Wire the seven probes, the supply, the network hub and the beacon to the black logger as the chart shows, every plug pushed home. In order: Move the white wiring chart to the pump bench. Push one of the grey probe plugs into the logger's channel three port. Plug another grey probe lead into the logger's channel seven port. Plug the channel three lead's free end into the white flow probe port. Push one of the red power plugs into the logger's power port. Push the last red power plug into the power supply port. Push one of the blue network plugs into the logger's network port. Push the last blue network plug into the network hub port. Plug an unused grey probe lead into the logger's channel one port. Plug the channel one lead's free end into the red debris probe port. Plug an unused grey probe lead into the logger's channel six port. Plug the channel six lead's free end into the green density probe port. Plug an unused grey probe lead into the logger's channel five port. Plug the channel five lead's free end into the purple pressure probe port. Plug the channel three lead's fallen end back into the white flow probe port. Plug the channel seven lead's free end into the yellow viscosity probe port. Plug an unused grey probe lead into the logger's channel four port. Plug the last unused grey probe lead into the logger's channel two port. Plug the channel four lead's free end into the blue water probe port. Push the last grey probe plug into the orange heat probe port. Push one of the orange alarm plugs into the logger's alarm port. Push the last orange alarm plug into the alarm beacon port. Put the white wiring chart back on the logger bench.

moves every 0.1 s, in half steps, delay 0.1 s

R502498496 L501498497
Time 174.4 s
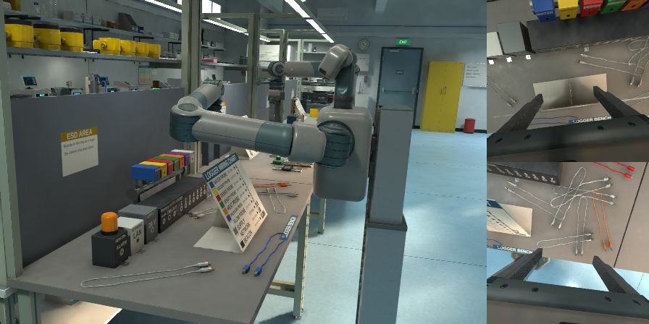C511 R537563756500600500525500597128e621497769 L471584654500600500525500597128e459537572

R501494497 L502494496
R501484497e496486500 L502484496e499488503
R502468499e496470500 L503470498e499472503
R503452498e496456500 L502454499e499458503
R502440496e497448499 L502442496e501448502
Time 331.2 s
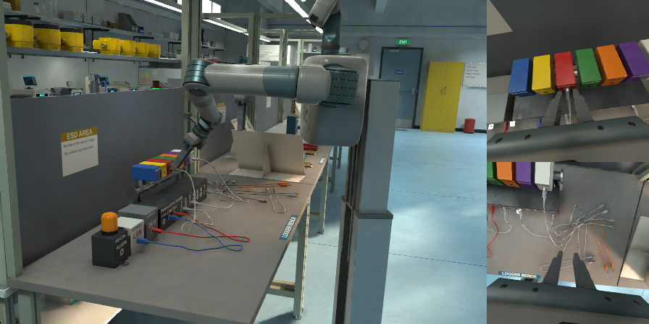C511 R498568760497600501532500595027e573502801 L432597687444582515526500596027e466504601

R459574578510540522500 L593462470
R453584587513546524500 L611474457
R451590592515548525500 L610482433499498496500
R449590595519548524500 L593482406498494492500
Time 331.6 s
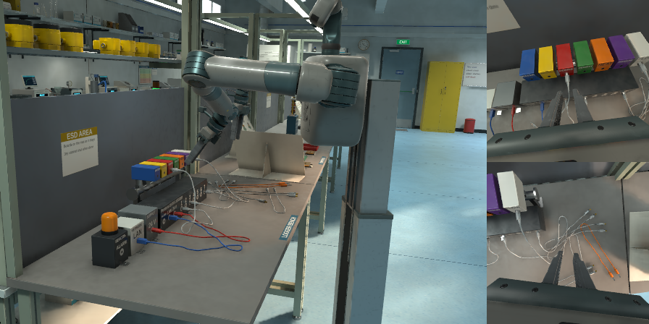C511 R490582774486599509555500583027e577501801 L449591681444582515527500596027e466498598

R450588597521548523500 L566480378497490488500
R452588596523548523500 L548478358496488485500
R453588596524548520500 L533478348495486483500
R455588595526548518500 L526478346495486483500
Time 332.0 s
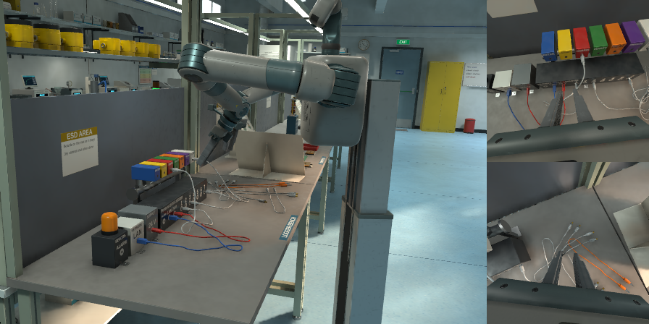C511 R481599792479594526577500563027e571504801 L460587660449585511521500598027e464494585

R456588597527548515500 L514480347495486483500
R458586596527548515500 L504478348495486483500e522462351
R463582587524542512500 L491478347497484482500e535462345
R471574570521534509500e415554484 L483478347497484482500e545464347
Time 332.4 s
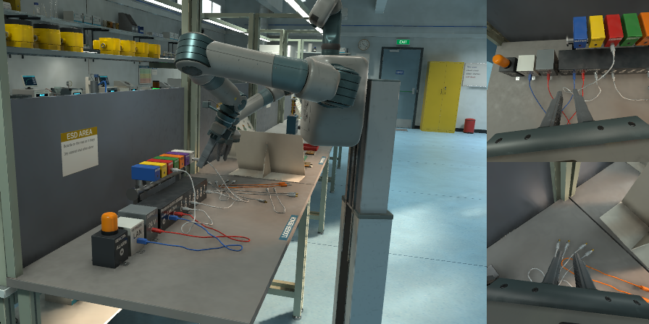C511 R473615809482587546593500538027e557512801 L462584633458590506513500599027e466488559

R481562545516522506500 L479478348497486482500
R489546522509512504500 L482478349498488484500
R500528506 L490478349498488484500
R502510499 L501478351498488486500e586484360
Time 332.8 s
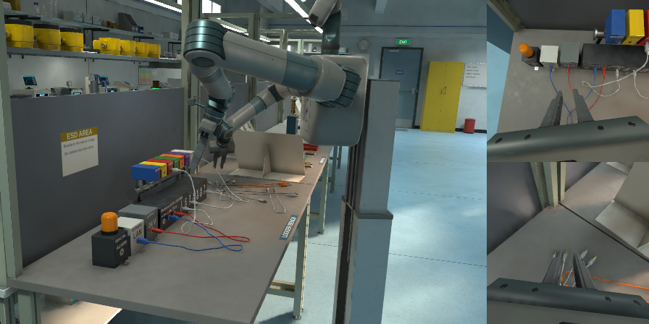C511 R470626817486582555597500525027e546519799 L458580606467594502505500600027e475482530

L513478349499488488500e597486368
L521480349499490488500e606494372
L529480349499490488500e616502377
L534480352499490488500e622508386
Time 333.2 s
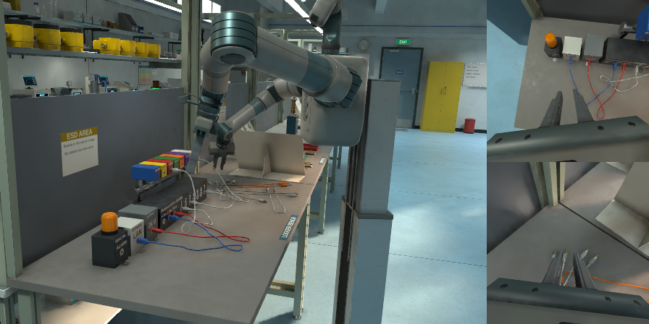C511 R470627817486582555597500525027e545520798 L460576579475597500498500600027e493480505

L543480354499490488500e629518394
L551478360499490488500
L561480365501490487500e639550410
L570480369501490487500e642562422
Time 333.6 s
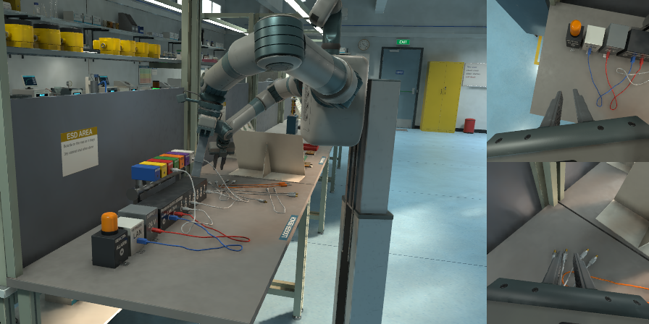C511 R470627817486582555597500525027e545520798 L468572553482598499492499600027e517483484

L579480373499488488500
L589478378498488486500
L599478386498488486500
L605478392500490485500
